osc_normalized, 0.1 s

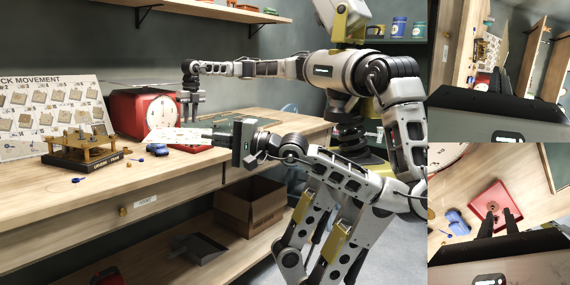R 479 -341 106, 0 0 -100, -93 -37 0, 24. L 486 171 168, 86 -50 0, 0 0 100, 1. Base. Camera 598 915 370, -17 -95 -27, -99 16 3

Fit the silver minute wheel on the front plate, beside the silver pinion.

[-0.062, -0.101, 0.078, 0.000, 0.000, 0.000, 0.56, 0.000, 0.000, 0.000, 0.000, 0.000, 0.000, 1.00, 0.000, 0.000, 0.000]
